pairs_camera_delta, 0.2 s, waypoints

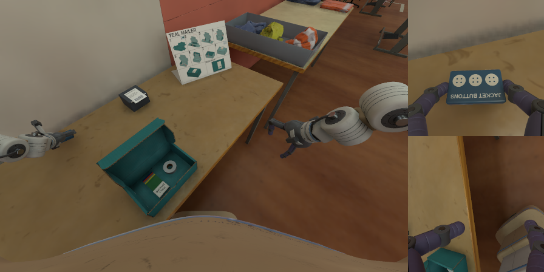R 256 9 553, -25 13 96, 54 84 3, 86, tips 0 -23 130, 0 79 144. L -665 6 688, -44 -11 89, 81 -48 34, 74, tips 0 45 146, 0 -46 147. Base. Head 0 55. Camera 632, 0 -57 -82

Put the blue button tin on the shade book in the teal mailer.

R: position x=+0 y=+0 z=+0 grip=-1 thumb thumb_x=+0 thumb_y=+0 thumb_z=+0 index index_x=+0 index_y=+0 index_z=+0 | L: position x=+36 y=-20 z=-28 rotation rx=-1.0 ry=+5.2 rz=+1.3 grip=-15 thumb thumb_x=+0 thumb_y=-15 thumb_z=-2 index index_x=+0 index_y=+21 index_z=-3 | base forward=+0 left=+0 turn_left=+0.0
